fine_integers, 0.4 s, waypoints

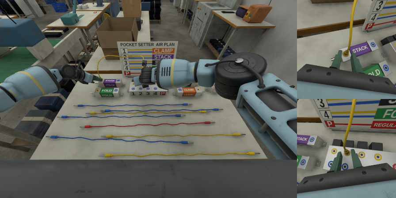R 675 48 877, 63 23 -74, 34 -94 0, 28. L 709 340 875, 60 -34 -73, -50 -87 0, 28. Base. Head 0 52. Camera 176 0 1337, 61 0 -79, 0 -100 0
67477,4795,87733,-27804,-4926,-10733,2795,70912,33984,87494,26586,-7070,10587,2791,0,0,0,-7,9088

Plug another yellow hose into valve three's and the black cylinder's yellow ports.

56393,-3238,92414,-28855,-7427,-8937,2795,59349,33506,92153,27844,-9987,8239,2791,-8,0,0,-5,9086
